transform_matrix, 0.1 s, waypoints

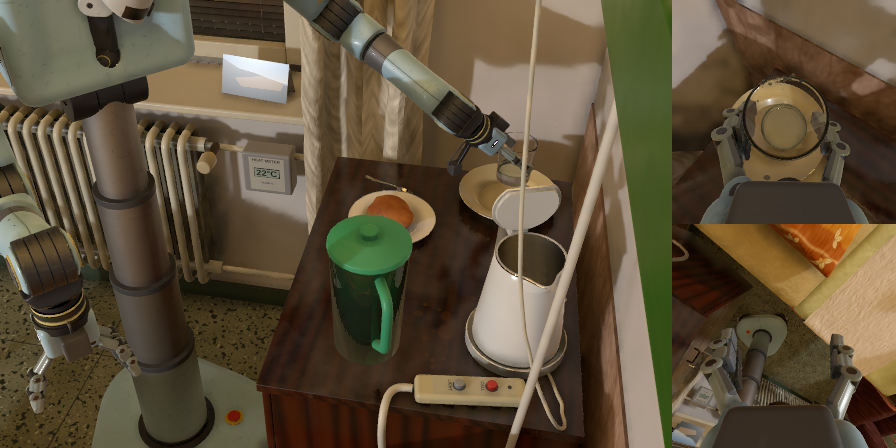R 515 -240 243, 0 0 -100, 0 -100 0, 104. L 333 751 129, 15 73 -67, 98 -21 -1, 76. Camera 1264 -321 1075, -65 42 -64, 55 83 -1
right matrix: 1.000 0.000 0.000 0.515 0.000 -1.000 0.000 -0.240 0.000 0.000 -1.000 0.243; gripper: 0.104
left matrix: 0.141 0.979 0.149 0.333 0.653 -0.205 0.729 0.751 0.744 -0.005 -0.668 0.129; gripper: 0.076

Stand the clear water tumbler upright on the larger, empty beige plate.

right matrix: 1.000 0.000 0.000 0.515 0.000 -1.000 -0.001 -0.241 0.000 0.001 -1.000 0.243
left matrix: 0.145 0.978 0.150 0.323 0.652 -0.208 0.729 0.758 0.744 -0.008 -0.668 0.106; gripper: 0.062
